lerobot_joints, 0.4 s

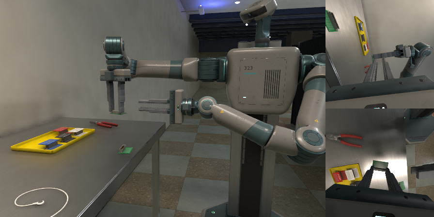R joints 89 96 -73 116 97 -105 35, 377 -587 114, 0 0 -100, 24 97 0, 43. L joints 52 -13 -78 98 25 -24 -64, 384 -467 136, 3 -100 0, 0 0 100, 19. Torso joints 613. Camera 1214 -126 274, -94 -29 -17, -29 96 0
{"right_j1.pos": 88.8, "right_j2.pos": 95.6, "right_j3.pos": -72.8, "right_j4.pos": 115.6, "right_j5.pos": 96.9, "right_j6.pos": -104.6, "right_j7.pos": 34.9, "right_grip.pos": 34, "left_j1.pos": 52.3, "left_j2.pos": -12.8, "left_j3.pos": -78.2, "left_j4.pos": 97.8, "left_j5.pos": 25.3, "left_j6.pos": -24.4, "left_j7.pos": -63.9, "left_grip.pos": 15, "t1.pos": 612.6}

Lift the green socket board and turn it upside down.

{"right_j1.pos": 88.4, "right_j2.pos": 92.2, "right_j3.pos": -67.5, "right_j4.pos": 117.1, "right_j5.pos": 99.8, "right_j6.pos": -108.8, "right_j7.pos": 89.4, "right_grip.pos": 27, "left_j1.pos": 52.3, "left_j2.pos": -12.8, "left_j3.pos": -78.2, "left_j4.pos": 97.8, "left_j5.pos": 25.3, "left_j6.pos": -24.4, "left_j7.pos": -63.9, "left_grip.pos": 15, "t1.pos": 612.6}
